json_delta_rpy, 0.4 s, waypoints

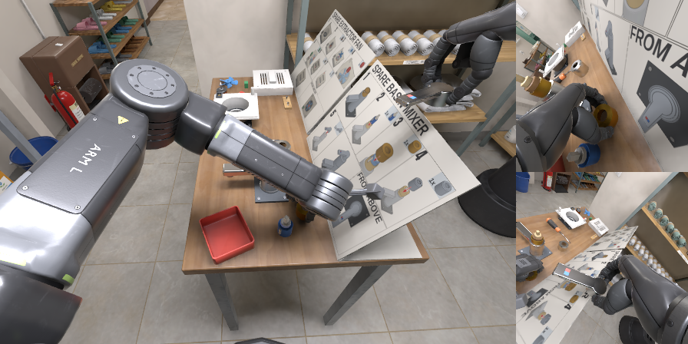R 522 -193 332, 0 0 -100, 87 49 0, 27, tips 16 24 124, 21 69 125, 6 63 125, -10 43 56, -22 42 51. L 458 -15 21, 0 0 -100, -95 -30 0, 41, tips 15 -17 125, 25 -73 126, 6 -73 126, -10 -43 56, -22 -42 51. Base. Head 13 46. Camera 86 18 546, 65 16 -74, 23 -97 -1

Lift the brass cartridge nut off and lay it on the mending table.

{"right": {"position": {"x": 0.0, "y": -0.2, "z": 0.8}, "rotation": {"roll": 0.1, "pitch": 0.0, "yaw": 0.0}, "grip": 0.11, "thumb": {"thumb_x": 0.8, "thumb_y": 36.0, "thumb_z": -14.0}, "index": {"index_x": -0.9, "index_y": -27.3, "index_z": -10.8}, "middle": {"middle_x": 0.6, "middle_y": -8.9, "middle_z": -3.6}, "ring": {"ring_x": 0.2, "ring_y": -0.1, "ring_z": -0.1}, "little": {"little_x": 0.4, "little_y": 0.0, "little_z": 0.0}}, "left": {"position": {"x": 0.8, "y": 0.0, "z": -0.6}, "rotation": {"roll": -0.1, "pitch": -0.2, "yaw": 0.2}, "grip": 0.26, "thumb": {"thumb_x": 1.5, "thumb_y": -26.5, "thumb_z": -6.5}, "index": {"index_x": -2.6, "index_y": 14.9, "index_z": -3.5}, "middle": {"middle_x": 0.5, "middle_y": 12.9, "middle_z": -4.1}, "ring": {"ring_x": -0.1, "ring_y": -0.3, "ring_z": -0.2}, "little": {"little_x": 0.6, "little_y": 0.5, "little_z": 0.2}}}
